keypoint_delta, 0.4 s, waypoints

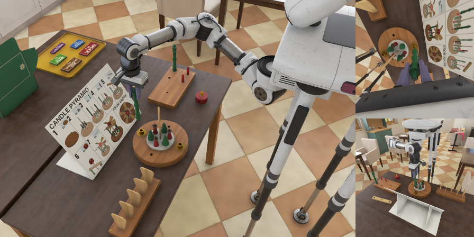R -170 877 935, 1 100 0, -91 1 41, 23. Base. Camera 1146, 0 73 68, 100 0 0

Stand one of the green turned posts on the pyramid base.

R518528406478501508519500490 B500500500
